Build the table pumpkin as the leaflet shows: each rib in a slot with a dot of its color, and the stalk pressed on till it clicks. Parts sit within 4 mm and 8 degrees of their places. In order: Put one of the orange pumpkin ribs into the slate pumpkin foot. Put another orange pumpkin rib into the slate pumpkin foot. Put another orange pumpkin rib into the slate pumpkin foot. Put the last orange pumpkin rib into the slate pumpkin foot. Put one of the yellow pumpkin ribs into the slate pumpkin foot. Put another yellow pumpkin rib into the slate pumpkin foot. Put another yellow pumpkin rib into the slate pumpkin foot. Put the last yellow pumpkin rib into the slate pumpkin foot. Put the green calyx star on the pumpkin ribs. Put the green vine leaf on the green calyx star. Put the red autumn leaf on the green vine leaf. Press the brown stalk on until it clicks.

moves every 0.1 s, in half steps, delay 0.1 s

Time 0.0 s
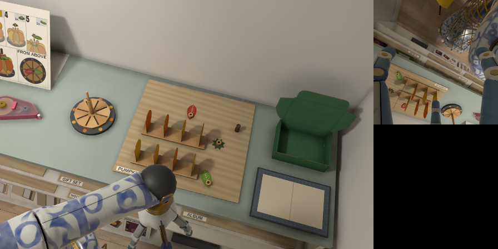C557 R504720318500600500403500526142t500418647i571541647m429541647e434644277

hold
R496506511t500506500i495497500m505497500
R494514529t500512500i490494500m510494500
R489526554497500500500t500511500i490494500m510494500
R481538579496500501500t500509499i491495499m509495499
R476546597494498500500t500506500i491495500m509495500
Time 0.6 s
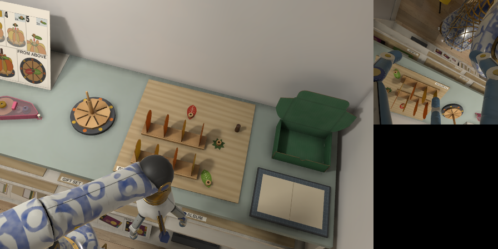C557 R501726329500600498403500526122t500431647i559534647m441534647e436642285

R474550604493498501500t500505500i490495500m510495500
R472554609491498502500t500506500i490494500m510494500
R473554613490500501500t500507500i490494500m510494500
R475552609492500499500t500508500i490494500m510494500
R474552604493498501500t500508500i490494500m510494500
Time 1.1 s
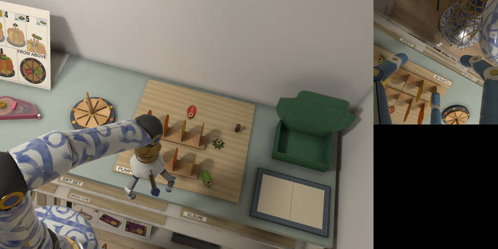C557 R494739357500599488403503525093t500441647i545526647m455526647e437641318

R476546592496498501500t500508500i490494500m510494500
R480538578t500508500i490494500m510494500
R486526557500500500500t500509500i489494500m511494500
R491516539t500510500i489494500m511494500
R496510520t500512500i489494500m511494500
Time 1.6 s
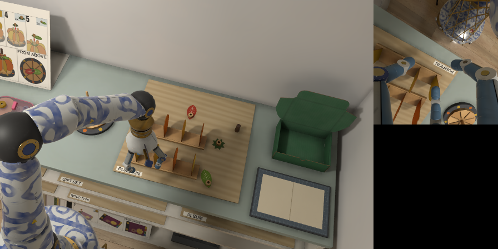C557 R490748375500599485403504524060t500454647i530517647m470517647e436648337

R498504507t500512500i489494500m511494500
Rt500512500i495497500m505497500
Rt500513500i495497500m505497500
Rt500512500
Rt500503499i493496498m507496498
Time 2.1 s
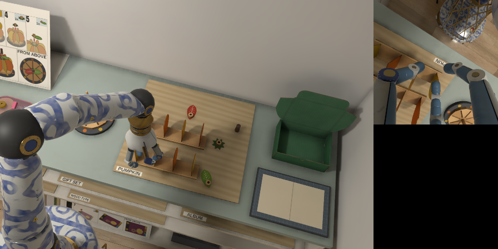C557 R489749376500599486403503524032t500474647i520512647m480512647e436648337

Rt500509495i485491492m515491492 B504495500
Rt500503500i501500500m499500500 B513484500
Rt500502501 B524472500
B531463500
B533460500
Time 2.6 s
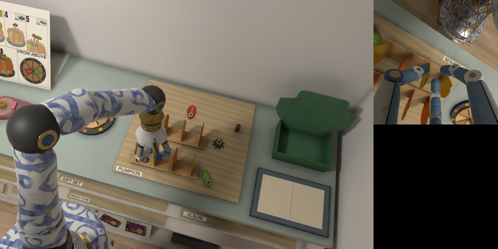C557 R502749382500599486403503524026t500478646i518510646m482510646e449648343

B532461500
B527468500
B518479500
hold
hold
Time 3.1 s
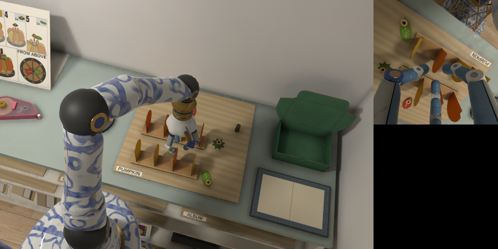C557 R519749390500599485403503524028t500478646i519511647m481511647e466648351

R496500498 B500500500
R493508498
R489516496500502500500
R485518495
R489522496t500502500i497499500m503499500
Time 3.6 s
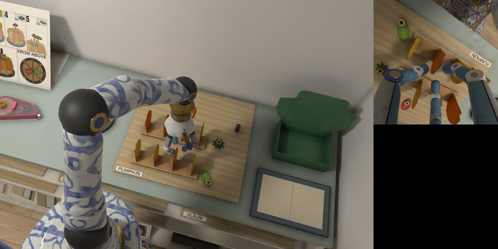C557 R516752389500599486403503525028t500478646i519511647m481511647e465648351

R496526498t500505500i495498500m505498500
R499528498
R502524499t500505500i495497500m505497500
R503520500t500505500i496497500m505497500
R503512500i496497500
